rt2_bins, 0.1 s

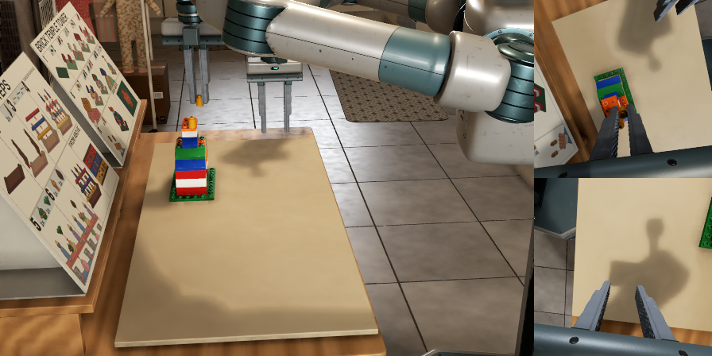R 534 -244 83, 0 0 -100, 98 19 0, 43. L 669 -54 214, -2 0 -100, -100 -3 1, 14. Base. Camera 289 1445 711, 14 -90 -41, -99 -15 -2

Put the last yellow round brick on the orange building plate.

0 128 128 128 128 128 128 169 129 127 122 128 128 128 254 128 128 128
